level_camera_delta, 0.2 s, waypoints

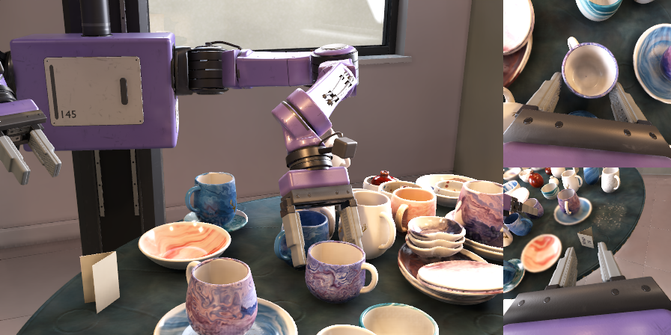R -307 244 767, 62 53 -58, -68 1 -73, 36. L 108 362 730, 15 83 -54, -95 -3 -31, 78. Camera 414, 0 30 95, 100 0 0

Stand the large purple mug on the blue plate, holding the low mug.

R498500500500500500500 L520500502500480500496
